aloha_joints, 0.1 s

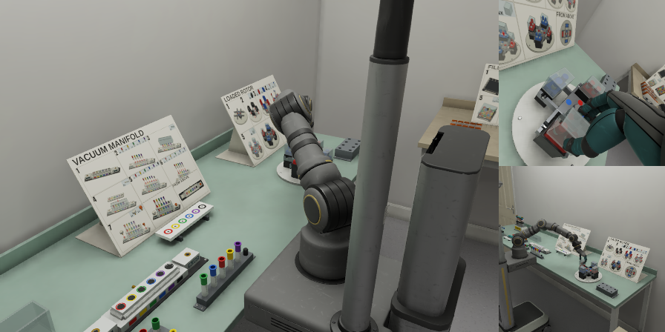R joints 32 54 -42 68 27 40 22, 371 -513 918, 7 9 -99, 2 -100 -9, 30, tips 13 17 105, 21 59 106, 5 60 105. Torso joints 531. Base. Camera -209 756 1523, 48 -76 -43, -85 -53 -1
[0.560, 0.935, -0.740, 1.181, 0.473, 0.690, 0.381, 0.37, 0.013, 0.017, 0.105, 0.021, 0.059, 0.106, 0.005, 0.060, 0.105, 0.531, 0.000, 0.000, 0.000]

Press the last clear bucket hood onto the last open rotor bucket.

[0.557, 0.940, -0.738, 1.187, 0.475, 0.679, 0.384, 0.19, 0.014, 0.026, 0.104, 0.020, 0.054, 0.105, 0.005, 0.057, 0.104, 0.531, 0.000, 0.000, 0.000]
